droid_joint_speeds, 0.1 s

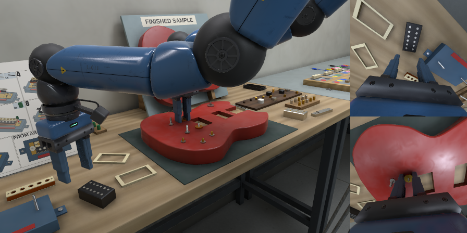R joints -28 36 50 0 -86 -136, 569 47 62, 0 0 -100, -28 -96 0, 22. L joints 24 24 68 0 -93 -9, 541 416 60, 0 0 -100, -24 97 0, 48. Torso joints 805. Base. Camera 58 587 340, 67 -66 -35, -72 -70 -5

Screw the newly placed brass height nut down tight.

[0.01, 0.04, -0.07, 0.01, 0.04, 2.05, 0.85, 0.00, 0.01, -0.01, 0.00, 0.00, 0.00, 0.49, 0.000, 0.000, 0.000, 0.00]
